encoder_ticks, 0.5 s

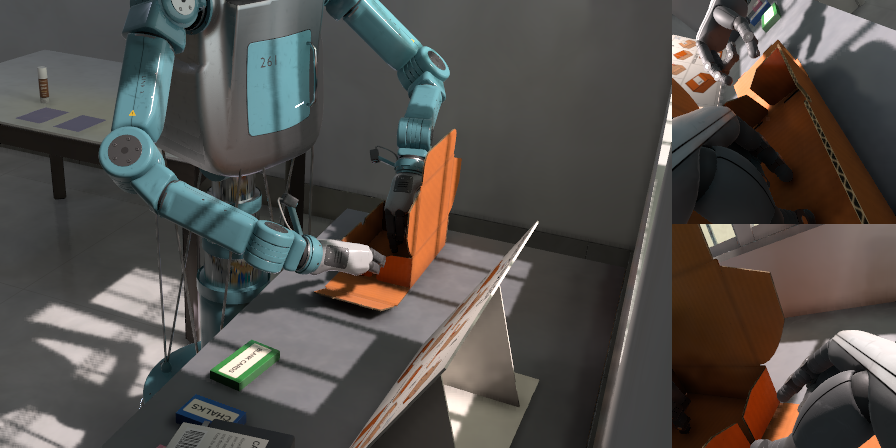R joints 25 40 -34 74 117 -48 -21, 474 -176 68, -22 83 -51, 96 28 4, 26, tips 15 18 124, 15 75 126, 7 43 74. L joints 51 27 -79 94 47 -43 -2, 430 11 19, 8 0 -100, -37 93 -3, 18, tips 15 -24 124, 15 -69 125, 6 -44 74. Torso joints 343. Base. Camera 1202 -1305 763, -52 74 -42, 80 59 5
2335,2499,1662,2894,3384,1506,1809,26,15,18,124,15,75,126,7,43,74,2624,2360,1150,3122,2583,1554,2021,18,15,-24,124,15,-69,125,6,-44,74,343,0,0,2048

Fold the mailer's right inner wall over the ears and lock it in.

2381,2523,1700,2859,3379,1373,1616,26,15,18,124,15,75,126,7,43,74,2623,2360,1149,3120,2584,1557,2019,20,14,-22,124,15,-69,126,6,-43,73,343,0,0,2048
